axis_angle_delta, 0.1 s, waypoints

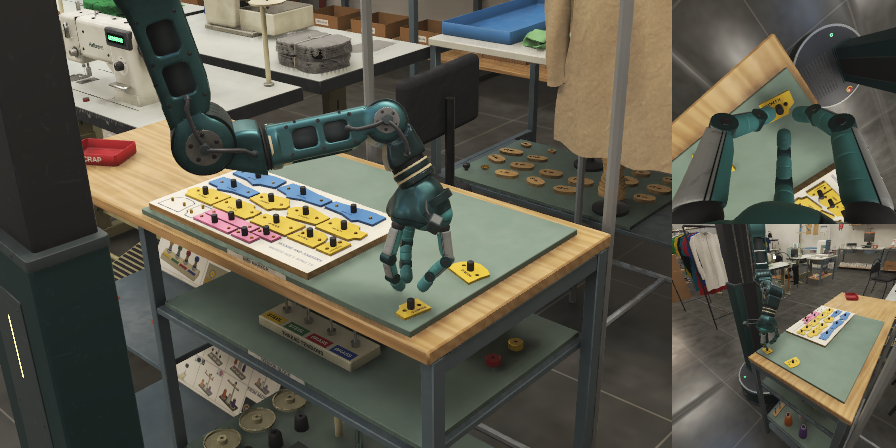R 354 -223 67, -19 0 -98, -47 88 9, 24, tips 0 -20 153, 18 10 152, -18 10 152. Base. Camera -479 -1097 725, 56 71 -42, 77 -64 -5

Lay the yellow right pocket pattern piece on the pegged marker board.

position: 0.0 0.0 -0.4; thumb: 0.0 0.0 0.0; index: -0.1 -0.1 0.0; middle: 0.0 0.0 0.0
base: 0.0 0.0 0.1
